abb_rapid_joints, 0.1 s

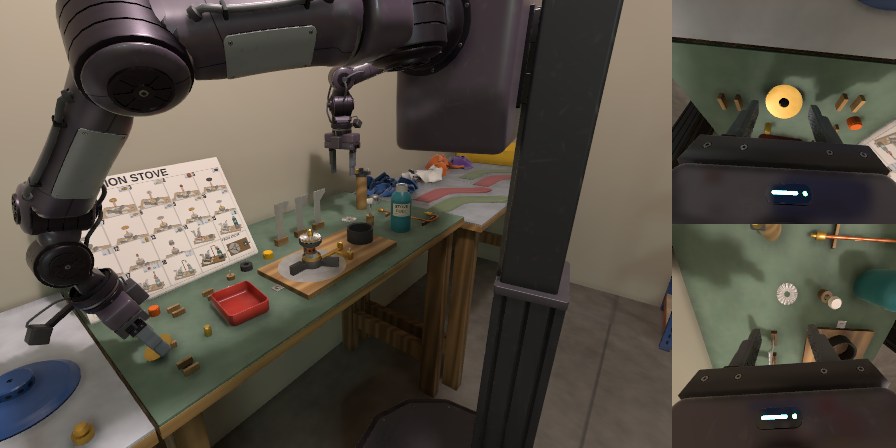R joints 105 53 -119 98 -71 6 45, 487 -295 182, 0 0 -100, -100 2 0, 62. L joints 80 61 -123 64 -51 36 -1, 440 438 34, -7 -39 -92, 99 -16 -1, 67. Torso joints 832. Base. Camera -113 674 434, 51 -78 -36, -84 -54 -4
T_ROB_R: MoveAbsJ [105.2,53.4,-119.4,98.4,-71.4,6.2,45.0], vmax, fine, tool0;
T_ROB_R: g_MoveTo 62.4;
T_ROB_L: MoveAbsJ [80.3,61.4,-122.6,64.5,-50.6,35.6,-0.6], vmax, fine, tool0;
T_ROB_L: g_MoveTo 67.1;
Set_torso [831.7];
Set_base [0.0,0.0,0.0];

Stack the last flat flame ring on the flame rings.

T_ROB_L: MoveAbsJ [78.1,60.0,-122.4,62.0,-49.1,37.4,-0.8], vmax, fine, tool0;
